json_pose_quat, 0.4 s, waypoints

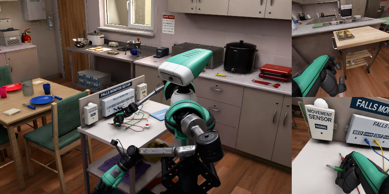R 476 -435 16, 34 24 -91, 57 -82 0, 1, tips 18 34 106, 18 57 108, 6 44 65, -10 41 58, -22 41 52. L 418 436 165, 44 -26 -86, -50 -86 0, 13, tips 17 -27 107, 17 -67 108, 7 -44 74, -10 -41 66, -21 -39 60. Base. Camera 192 1443 998, 3 -93 -37, -100 -3 1
{"right": {"position": [0.476, -0.435, 0.016], "rotation": [0.066, -0.932, -0.292, -0.205], "gripper": 0.001, "thumb": [0.018, 0.034, 0.106], "index": [0.018, 0.057, 0.108], "middle": [0.006, 0.044, 0.065], "ring": [-0.010, 0.041, 0.058], "little": [-0.022, 0.041, 0.052]}, "left": {"position": [0.418, 0.436, 0.165], "rotation": [0.069, 0.931, -0.251, 0.255], "gripper": 0.013, "thumb": [0.017, -0.027, 0.107], "index": [0.017, -0.067, 0.108], "middle": [0.007, -0.044, 0.074], "ring": [-0.010, -0.041, 0.066], "little": [-0.021, -0.039, 0.060]}, "base": [0.000, 0.000, 0.000]}

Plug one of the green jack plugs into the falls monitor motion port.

{"right": {"position": [0.454, -0.481, 0.069], "rotation": [0.042, -0.960, -0.180, -0.210], "gripper": 0.000, "thumb": [0.019, 0.043, 0.102], "index": [0.020, 0.048, 0.103], "middle": [0.006, 0.045, 0.062], "ring": [-0.010, 0.042, 0.056], "little": [-0.021, 0.042, 0.051]}, "left": {"rotation": [0.070, 0.932, -0.247, 0.254], "index": [0.018, -0.066, 0.108], "ring": [-0.010, -0.041, 0.065], "little": [-0.021, -0.039, 0.059]}}
